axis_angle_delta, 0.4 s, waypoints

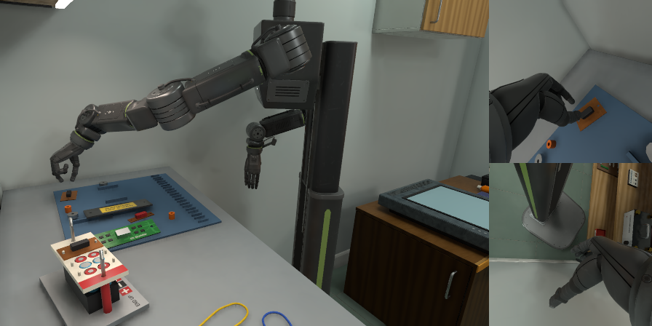R 87 -251 804, -5 -60 -80, 10 79 -60, 81, tips 13 -10 103, 18 89 104, 3 90 105, -11 90 102, -24 88 86. L 682 108 923, 1 0 -100, -95 -30 -1, 7, tips 13 -25 104, 13 -54 105, 5 -36 62, -9 -34 55, -18 -33 50. Base. Camera 220 1046 1285, -6 -95 -31, -100 5 3

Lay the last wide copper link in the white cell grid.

right position: 0.0 0.1 0.0; thumb: 0.0 0.0 0.0
left position: 0.1 -0.2 -1.1; rotation: 0.26 0.02 0.97 1.2; gripper: 0.8; thumb: 0.0 0.1 0.0; index: 0.0 -0.1 0.0; middle: 0.0 0.0 0.0; ring: 0.0 0.0 0.0; little: 0.1 0.0 -0.1
base: 0.0 0.0 0.0
